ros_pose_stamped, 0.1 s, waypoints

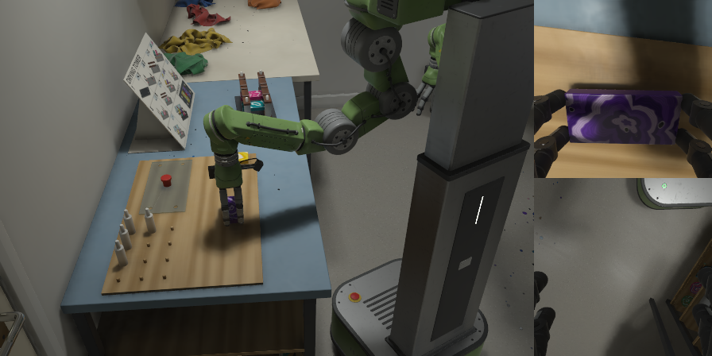R 337 -310 23, 0 0 -100, 0 100 0, 126, tips 18 -74 147, 18 74 147, -18 74 147, -18 -74 147. L 143 571 54, 0 0 -100, -94 34 0, 96, tips 18 56 147, 18 -56 147, -18 -56 147, -18 56 147. Base. Camera -830 936 887, 73 -35 -58, -47 -88 -5
right_pose: {position: {x: 0.3368, y: -0.3101, z: 0.0228}, orientation: {x: 0.000, y: -1.000, z: 0.000, w: 0.001}}
right_gripper: {position: 0.1261}
right_thumb: {thumb_x: 0.0184, thumb_y: -0.0738, thumb_z: 0.1467}
right_index: {index_x: 0.0184, index_y: 0.0736, index_z: 0.1467}
right_middle: {middle_x: -0.0184, middle_y: 0.0736, middle_z: 0.1467}
right_ring: {ring_x: -0.0184, ring_y: -0.0736, ring_z: 0.1467}
left_pose: {position: {x: 0.1425, y: 0.5713, z: 0.0535}, orientation: {x: 0.573, y: -0.819, z: 0.001, w: 0.000}}
left_gripper: {position: 0.0958}
left_thumb: {thumb_x: 0.0180, thumb_y: 0.0561, thumb_z: 0.1475}
left_index: {index_x: 0.0184, index_y: -0.0557, index_z: 0.1473}
left_middle: {middle_x: -0.0184, middle_y: -0.0556, middle_z: 0.1474}
left_ring: {ring_x: -0.0184, ring_y: 0.0561, ring_z: 0.1472}
base: {forward: 0.0000, left: 0.0000, turn_left: 0.000}

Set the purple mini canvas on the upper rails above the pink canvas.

right_pose: {position: {x: 0.3377, y: -0.3105, z: 0.0223}, orientation: {x: 0.000, y: -1.000, z: 0.000, w: 0.000}}
left_pose: {position: {x: 0.2491, y: 0.5376, z: 0.0835}, orientation: {x: 0.484, y: -0.875, z: -0.001, w: 0.000}}
left_gripper: {position: 0.0808}
left_thumb: {thumb_x: 0.0180, thumb_y: 0.0503, thumb_z: 0.1480}
left_index: {index_x: 0.0184, index_y: -0.0457, index_z: 0.1483}
left_middle: {middle_x: -0.0184, middle_y: -0.0458, middle_z: 0.1484}
left_ring: {ring_x: -0.0184, ring_y: 0.0445, ring_z: 0.1480}
base: {forward: -0.0001, left: -0.0001, turn_left: 0.000}
